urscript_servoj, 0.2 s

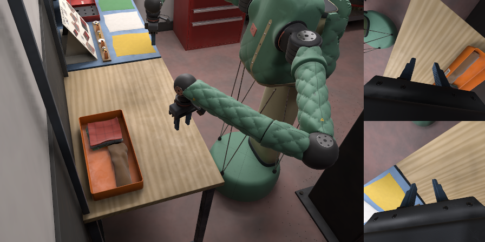R joints 87 67 -87 128 -91 91 -103, 599 -305 1063, 0 0 -100, 26 96 0, 40. L joints 82 67 -82 123 87 -92 -16, 640 333 1059, 1 0 -100, 95 32 1, 44. Torso joints 732. Base. Camera 966 1176 2011, -25 -65 -72, -95 31 5
servoj([1.5137, 1.1664, -1.5198, 2.2360, -1.5957, 1.5821, -1.8062]) # right
rq_move(162) # right
servoj([1.4325, 1.1618, -1.4303, 2.1386, 1.5196, -1.6023, -0.2771]) # left
rq_move(152) # left
set_torso([0.732])
set_base([0.000, 0.000, 0.0000])

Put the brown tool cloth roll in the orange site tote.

servoj([1.5146, 1.1654, -1.5194, 2.2343, -1.5944, 1.5835, -1.8069]) # right
servoj([1.4552, 1.1855, -1.4514, 2.1765, 1.5406, -1.5984, -0.2384]) # left
set_torso([0.731])
set_base([0.000, 0.000, 0.0003])
